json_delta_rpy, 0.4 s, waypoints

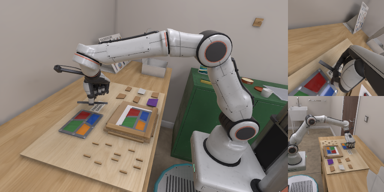R 731 2 55, -2 9 -100, 30 -95 -9, 0, tips 25 55 154, 26 78 156, 9 63 92, -15 60 82, -31 58 74. Base. Camera 391 541 484, 13 -85 -51, -97 -22 12

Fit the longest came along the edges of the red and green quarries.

{"arm": {"position": {"x": -80.5, "y": 2.7, "z": 1.6}, "rotation": {"roll": -1.1, "pitch": -1.0, "yaw": 28.4}, "thumb": {"thumb_x": 0.2, "thumb_y": 2.4, "thumb_z": -1.5}, "index": {"index_x": 0.1, "index_y": -2.8, "index_z": -1.3}, "middle": {"middle_x": -0.1, "middle_y": -0.6, "middle_z": 0.4}, "ring": {"ring_x": -0.2, "ring_y": -0.1, "ring_z": 0.1}, "little": {"little_x": 0.8, "little_y": -0.3, "little_z": 0.4}}, "base": {"forward": 0.0, "left": -0.1, "turn_left": 0.0}}
